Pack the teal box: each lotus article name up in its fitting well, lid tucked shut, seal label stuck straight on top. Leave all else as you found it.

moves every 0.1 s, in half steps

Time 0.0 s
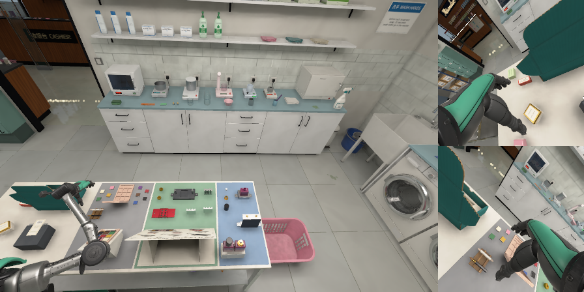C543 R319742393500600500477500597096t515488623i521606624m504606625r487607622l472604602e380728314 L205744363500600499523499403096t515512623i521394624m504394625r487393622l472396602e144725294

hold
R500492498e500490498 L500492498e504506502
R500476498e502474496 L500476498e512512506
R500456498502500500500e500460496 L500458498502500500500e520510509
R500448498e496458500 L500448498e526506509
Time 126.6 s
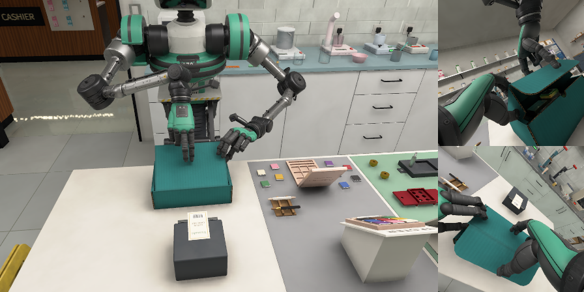C533 R475623439499600506512506401089t515495624i523599626m506599626r490541566l479539559e394597484 L503631438449556435523582552039t514480624i523424625m506427625r490459565l478461558e576616552

R503516510488494497500t500512500i500489500m500490499e483504506
R503518508482494496500t500512500i500489500m500489500 Lm500499500
R502514502478498496500t499500500i500489500m500488500
R502512498478498498500t500506500i500499500m500497500 Lm500499500
R502512498482500498500t500507501i500502500r500500499l500500499 Lt502500500m500499500r500500501l501500501
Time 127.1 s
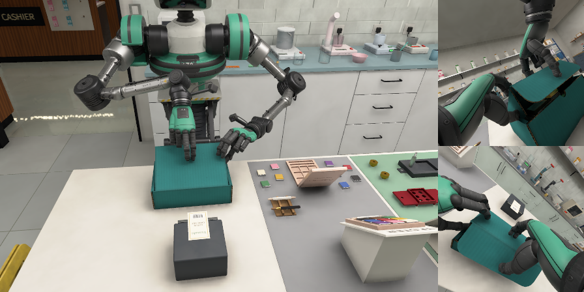C533 R476626439501599489515489402068t515504624i523588626m506588625r490541566l479539559e390599486 L502631438449556435523582552041t513481624i523425625m506426625r490459565l478461558e576616552

R500510498484500498500t501512500i501500500m500499500r500500498l500500498
R500506496488500497500t501509500i500497500m500497500
Rt501506500m500496500 Lt503500500
Rt501506500i500496500m500495500r500500499
R500500500i500496500 Lt503499500
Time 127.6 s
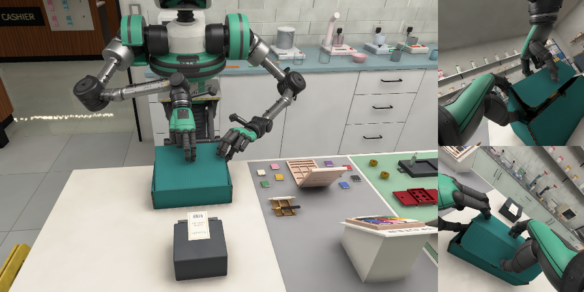C533 R476627438503598482515482403061t515510625i524586625m506586625r490541563l479539557e388600487 L502631438449556435523582552042t514482624i523425625m506425625r490459566l479461559e576616552

R500502500500500500500t501507500 Lt504499500
R500504498 Lt504499501
R500504496496500500500m500495500
R500504496494500499500
R500504496494500499500 Lt503499500
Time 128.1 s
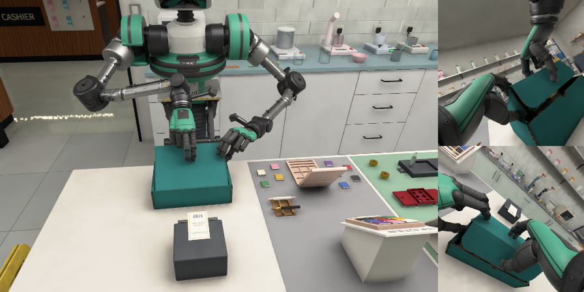C533 R476627437503598479515479403058t515511625i523584625m506584625r490541563l479539557e388600487 L503631438449556435523582552041t515482625i523425625m506425625r490459566l479461559e576616552

R500504496496500500500
Rt502508499i500498500m500497500 Lt503499500
hold
R500504498500500500500i500497500m500497500
hold
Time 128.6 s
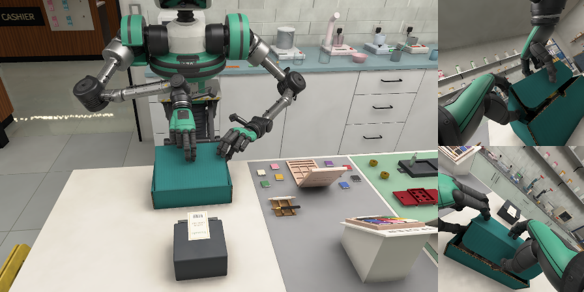C533 R476627437503597477515477404055t515513624i524582625m506582625r490541563l479539557e388601487 L502631438449556435523582552041t515481625i523425625m506425625r490459566l479461559e576616552

hold
Rt501503500i498499500m498499500 Lt503499499
Rt502511500i495499500m496498501
Ri494498500m494498501
Ri494497500m495496501
Ri497496500m498495500
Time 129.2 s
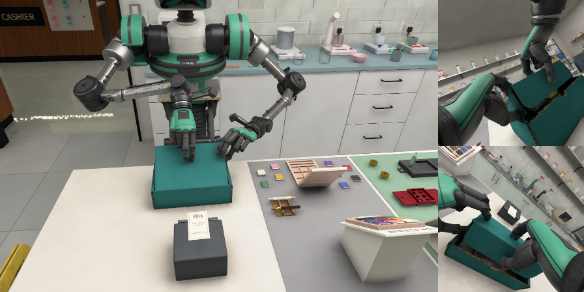C533 R477627437503597477515477404052t515516625i516582625m500583626r490541563l479539557e388601487 L503631438449556435523582552041t516481624i523425625m506425625r490459566l479461559e576616552

Ri502496499m502493499 Lt502499500
Ri506496499m506492498
hold
Lt501499501
hold
hold
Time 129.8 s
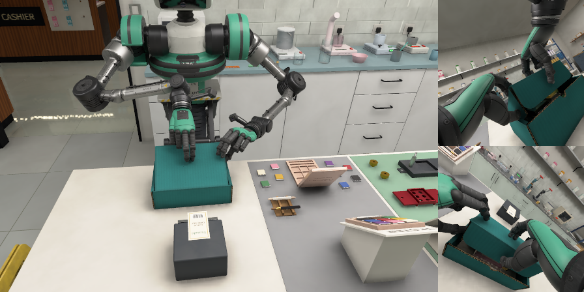C533 R476627437503597477514477404050t517516625i522580625m505582625r490541563l479539557e388601487 L502631438449556435523582552041t516481625i523425625m506425625r490459566l479461559e576616552

hold
R502506504498500498500
R502508504494500497500
R501512506492500499500 L502498500
R501514506492500499500 L508494501t500499499
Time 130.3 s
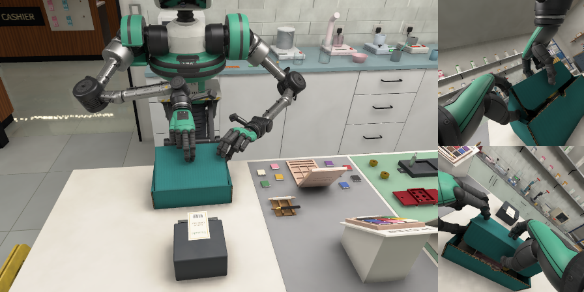C533 R476628437504596472514472405049t516517625i522580625m506582625r490541563l479539557e387602488 L503631438449556435523582552042t516482625i523425625m506425625r490459566l479461559e576616553

R501516508492500499500 L516488502
R501516508492500499500 L524482503
R501514508492498499500 L533474508
R501514508492498497500 L539468512
R501516508494500497500 L540468517t500501500
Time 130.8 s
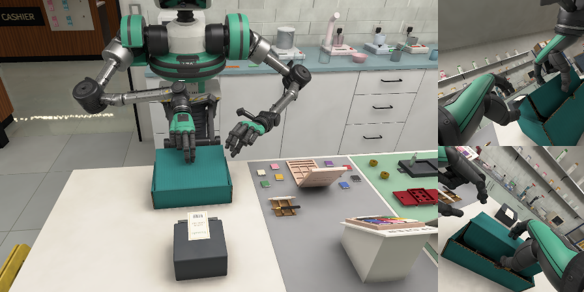C533 R476631438505593464513464408049t517517625i522580625m506582625r490541563l479539557e385604490 L510625440449556435523582552040t515481624i523425625m506425625r490459566l479461559e581609555

R501514508494500499500 L536474518
R502510504 L525484513
L509494505
hold
hold
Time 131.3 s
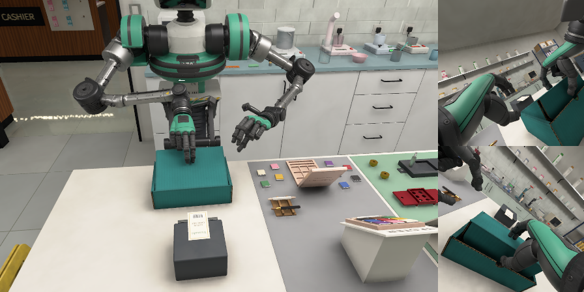C533 R476632439505592462513461409049t516517625i522580625m506582625r490541563l479539557e385605490 L514622442449556435523582552041t515481624i523425625m506425625r490459566l479461559e585603557

R500504502508500501500t500503500i499501501m499500500
R500504500520500502500t500501500i500501500m500500501
R500502498532500506500t500499500m500501500
R500502496542500507500e520482482
R500504496544500507500
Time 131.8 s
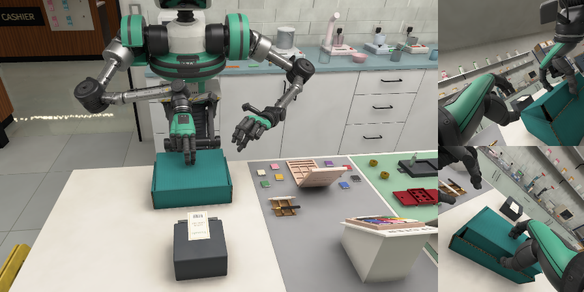C533 R476632439502598482514482403053t516515625i522582625m505584625r490541563l479539557e387603488 L514622442449556435523582552041t515481624i523425625m506425625r490459566l479461559e585603557

R500506498540500506500
R500510500530500505500
R500512502520500502500i500499500
R500514502514500502500
R500514502510500501500i500499500m500498501
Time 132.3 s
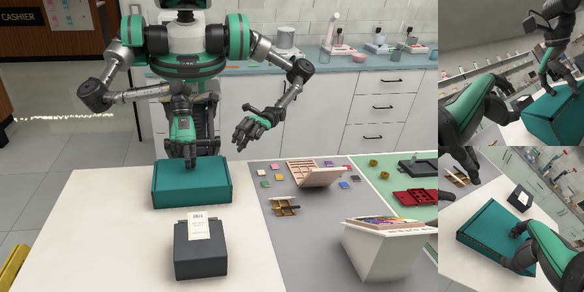C533 R476634440499600502514502401053t516516625i522581625m505586625r490541563l479539557e391602486 L514622442449556435523582552041t515481624i523425625m506425625r490459566l479461559e585603557

R498516500510500501500
R498516500508500501500m500497500
R498516500m500496500
R500518502
hold
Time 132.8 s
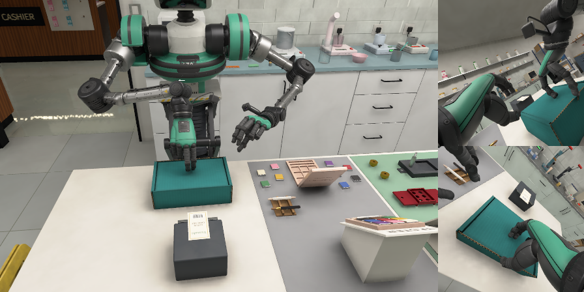C533 R476636440499600505515505401052t516516625i522580625m506584624r490541563l479539557e392602486 L514622442449556435523582552041t515481624i523425625m506425625r490459566l479461559e585603557

R500500498500500500500m500497501
R500500502502500500500
Rm500497501
hold
R498502502502500500500
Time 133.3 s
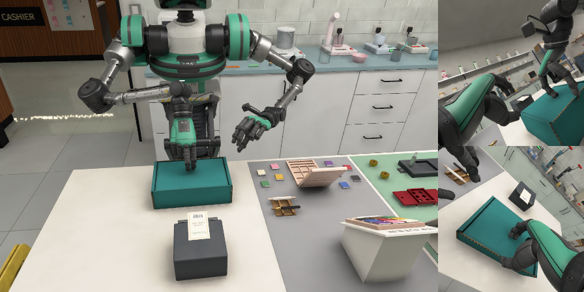C533 R476636440499600505515505401051t516516625i522580625m506583625r490541563l479539557e392602486 L514622442449556435523582552041t515481624i523425625m506425625r490459566l479461559e585603557

hold
Rt499500499i501500500m501498500r500500503l500500502
R502486496500500500500t499504500i502495501m501493500 L508494499506496499500
R506462487494500501500t499504500m500488500 L518484500515490496500
R515450457478498500500t499504500m500495500 L532472502525486493500
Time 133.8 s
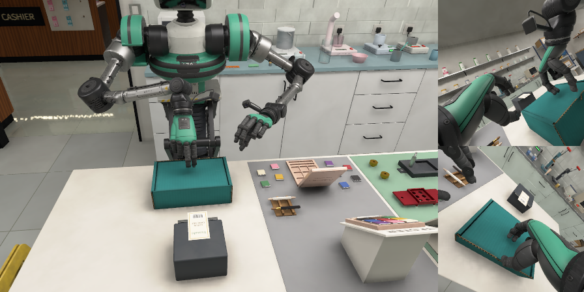C533 R477631438499600503515503401041t515519625i524576626m506574626r490541566l478539559e393601486 L516621442452561437522578559041t515481624i523425625m506425625r490459566l479461559e585604559

R525462424458498497500t499504500i500495500m500495500 L542466503531482491500
R525478400446502494500t500504499i500497499m500498499 L550462502537480490500
R520482390440506493500t501515497i499492499m500492498r500500498l501500498e517496494 L554466502541478491500
R515494385441508491500t500503500i500498500m500498500r500499500l501500500e518502498 L551472510541480492500
R511516386440506493500t501510498i499494499m500495499r500500498l500500499e522514502 L546480521541480494500
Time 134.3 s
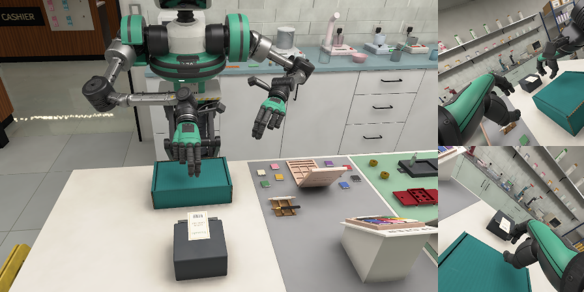C533 R482627410502591459510459409025t515529624i523569625m506569625r490540565l479539558e397599483 L529614444467582454515553583041t515481624i523425625m506425625r490459566l479461559e586602561

R510538390445500492500t499493501i500502500m500503501r500500501l500500501e529526507 L533470532541482496500
R514550395447494490500e537532510 L514452538540480498500
R515550415459492489500e541528511 L500450532534482500500
R510552449477494493500 L496466522526486501500
R505536476 L497486510516494502500
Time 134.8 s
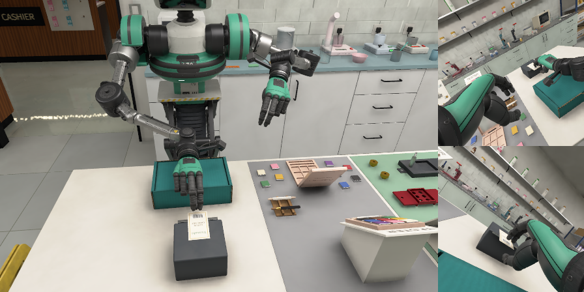C533 R484637389508574433509433427033t514523624i523571625m506571625r490540566l479539559e406605485 L532605452473593475502527596041t515481624i523425625m506425625r490459566l479461559e589593557

L498494504508498501500
hold
R500498500
hold
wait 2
R500498498t501500500i500501500
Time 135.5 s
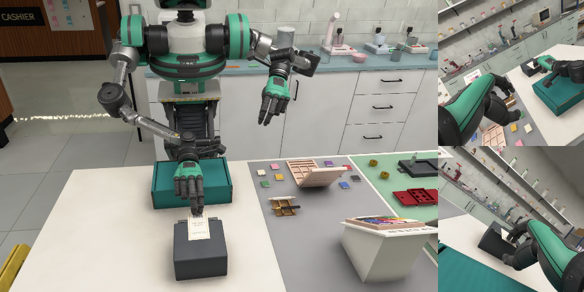C533 R484639389509573432509432427033t514523624i523571625m506571625r490540566l479539559e407606486 L532605452472593477502525597041t515481624i523425625m506425625r490459566l479461559e589593556

R501496488t501505500i500497500m500495500
R500492478
R501494474t500504500m500495500
R503498476t500503500i500497500m500495500
R502500484t500503500m500495500
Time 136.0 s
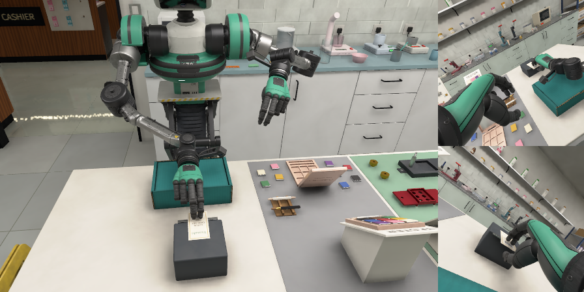C533 R485638383508573432509432427022t515528624i523567625m506564625r490540566l479539559e411604485 L532605452472593477502525597041t515481624i523425625m506425625r490459566l479461559e589593556

R501498490t500503500i500497500m500499500
Rt500503500i500497500m500502500
R500500498t499503500i500497500m500502500
R500498500t499503500i500497500
R500496502t500504500i500497500
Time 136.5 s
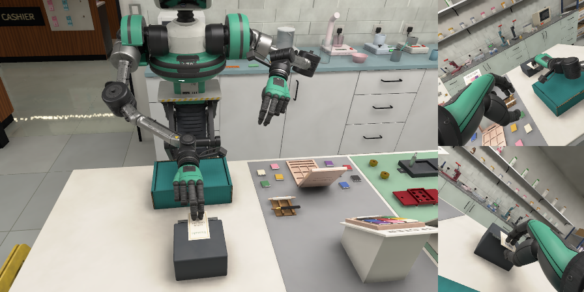C533 R485638383509573432509432427015t515533624i523562625m506565625r490540566l479539559e412604485 L532605452472593477502525597041t515481624i523425625m506425625r490459566l479461559e589593556

R498494502t500504500i500497500
Rt500504500i500497500
R500498502t500504500i500496500
Rt500504500
Ri500496500
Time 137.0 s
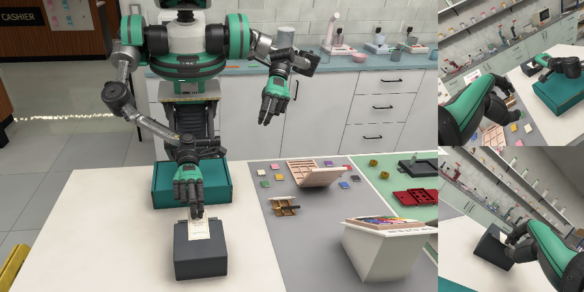C533 R485637383508573432509432427007t515539624i524558625m506565625r490540566l479539559e411604485 L532605452472593477502525597041t515481624i523425625m506425625r490459566l479461559e589593556

Rt500504500i500501500
Rt500502500i500501500
R500500500t500503498i500498499m500498499r500500499
Rt501506498i499495499m500495499r500500497l500500498
Rt500505498m500496499
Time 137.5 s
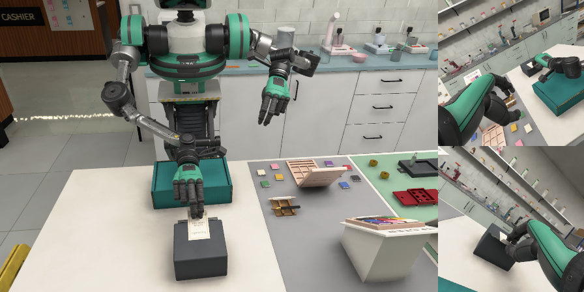C533 R485637383509573432509432427000t515544623i524557625m506561624r490540564l479539558e411604485 L532605452472593477502525597041t515481624i523425625m506425625r490459566l479461559e589593556

Rr500500497l500500497
Rt500504499i499495499m500499500r500500497
Rt501505498m500498499r500500497l501501498
Rt501506498i499494498r500500497l501501498
Rt501508497i499493497m500497499l500501498
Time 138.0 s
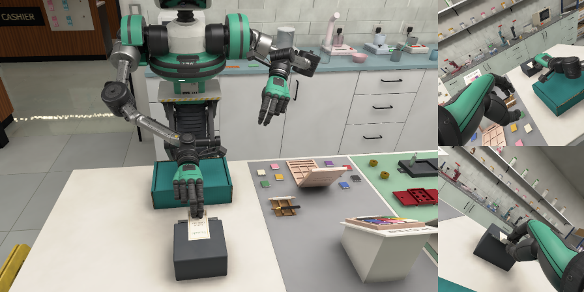C533 R485637383509573432509432427000t515545623i523557626m506559623r490540560l479540554e411604485 L532605452472593477502525597041t515481624i523425625m506425625r490459566l479461559e589593556

Rt501509497r500501498l500500498
Rt501508497r500501498l500500498
Ri499492498l500501498
Rr499501498
Rl500501499
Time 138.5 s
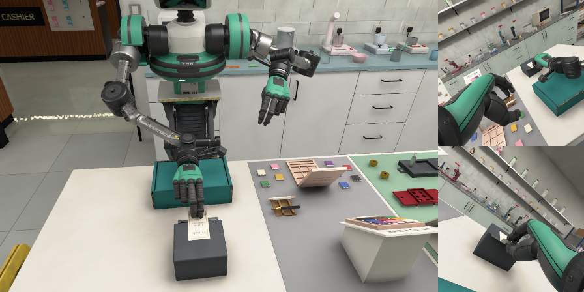C533 R485637383509573432509432427000t516545623i524556626m506558623r490542557l478541552e411604485 L532605452472593477502525597041t515481624i523425625m506425625r490459566l479461559e589593556

Rr499501499
Rr500501499
R500492498
R500478496
R501448494t501508497
R501416494e486464482
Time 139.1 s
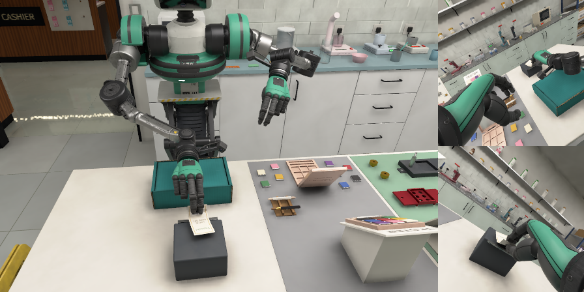C533 R485630382509573432509432427000t515545623i524554625m506559624r490543556l478542551e411603484 L532605452472593477502525597041t515481624i523425625m506425625r490459566l479461559e589593556

R496408514t501507498i499496498e470464485
R490422549t501505499e451480492
R485452583500500500500t501505498e437500505
R481478600t501507497e434512513 L500498502
R480494608t501508497i499495499m499496499e439518519
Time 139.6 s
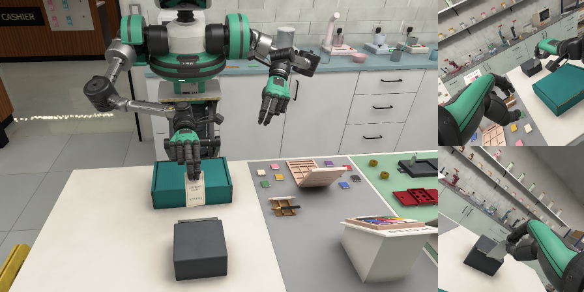C533 R482616398509573432509431428000t515545623i523555625m506559624r490543556l478542551e398599483 L532605452472593477502525597041t515481624i523425625m506425625r490459566l479461559e589593556

R479500612i499494498e445520522
R481500613e451516523
R482502611500500500500t501509496m500496498e457516521 L500500500
R483506595e466516518
R486514569502500500500e478514516
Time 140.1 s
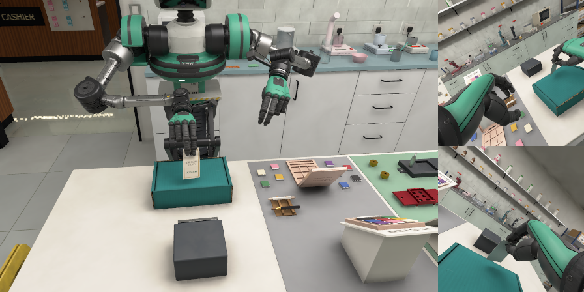C533 R478617424509572432510431428000t515545623i524554625m506558624r490543556l478542551e387603489 L532605452472593477502525597041t515481624i523425625m506425625r490459566l479461559e589593556

R494514538
R498508516
R500504504500500500500t501506498i499496499m500498499
R500500500
hold
